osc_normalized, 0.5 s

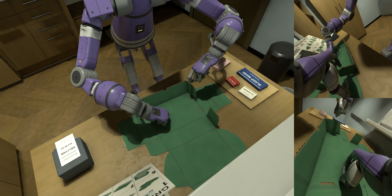R 504 -95 -4, -4 3 -100, 37 93 2, 0, tips 18 44 104, 20 54 105, 6 45 63, -10 43 56. L 421 141 95, 3 -3 -100, -18 98 -3, 33, tips 15 -14 109, 15 -80 110, 6 -44 74, -10 -40 66. Base. Camera 881 -242 722, -59 16 -79, 37 93 -9

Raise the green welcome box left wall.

[-0.002, -0.004, 0.110, 0.000, 0.000, 0.000, 1.00, 0.000, 0.000, 0.000, 0.000, -0.009, -0.007, 0.000, 0.000, 0.000, 0.000, 0.000, 0.000, -0.011, -0.180, -0.197, 0.037, 0.034, -0.106, 0.30, 0.000, 0.000, 0.000, 0.000, 0.000, 0.000, 0.000, 0.000, 0.000, 0.000, 0.000, 0.000, 0.000, 0.000, 0.000]
